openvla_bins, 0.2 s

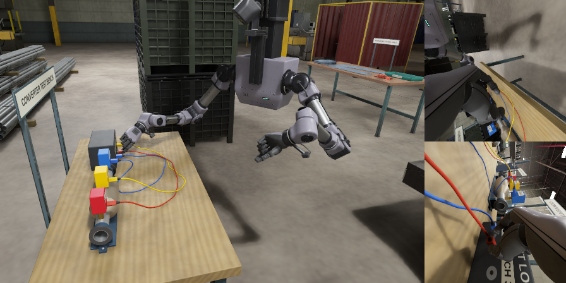R -474 47 1523, -70 71 5, 13 20 -97, 3, tips 15 34 124, 21 58 125, 5 45 62, -12 43 55, -28 40 51. L 184 67 1154, -80 59 6, 7 20 -98, 17, tips 15 -24 124, 22 -69 126, 5 -43 74, -11 -40 66, -27 -38 60. Base. Camera 708, 2 -92 -39

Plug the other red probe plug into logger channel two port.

124 128 127 128 128 128 0 128 130 127 128 125 126 128 128 128 128 128 128 128 128 128 128 128 128 128 128 128 45 128 128 128 128 128 128 128 128 128 128 128 128 128 128 128 128 128 128
